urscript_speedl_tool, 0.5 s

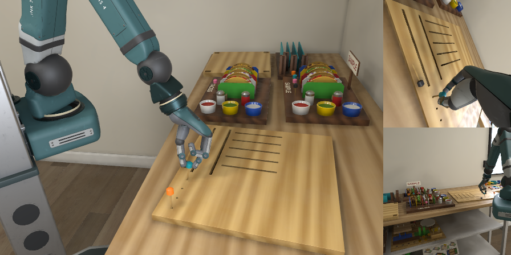R -30 431 641, -22 94 -26, 97 24 4, 4, tips 15 33 125, 16 61 126, 7 44 74. Base. Camera 495, -3 46 89, 100 6 0

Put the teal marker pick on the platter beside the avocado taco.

speedl(in_tool([-0.002, 0.000, -0.010, 0.00, 0.00, 0.00]), a=5)
rq_move(255)
set_thumb([0.000, 0.000, 0.000])
set_index([-0.002, 0.004, -0.001])
set_middle([0.000, 0.000, -0.005])
set_base([0.000, 0.000, 0.000])
